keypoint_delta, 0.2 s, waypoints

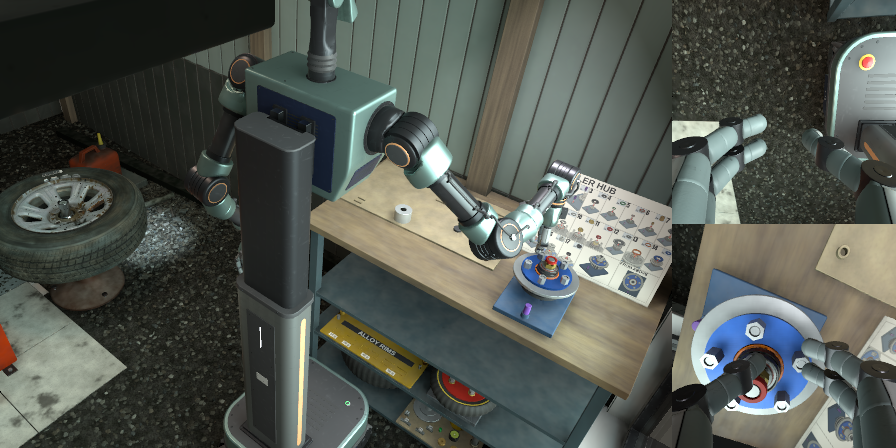R 646 1001 1227, 0 100 0, 18 0 98, 30, tips 0 -24 145, 12 23 147, -12 23 147. L -234 1369 1434, -11 99 6, 73 12 -67, 30, tips 0 24 145, 12 -23 147, -12 -23 147. Base. Camera 2028, 4 62 79, 100 -6 0

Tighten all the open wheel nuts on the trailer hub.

R506501502517499507486499494t500503499i500497500m500497499 L501501500501500498495499504t500500500i500500500m500500500 B500500500
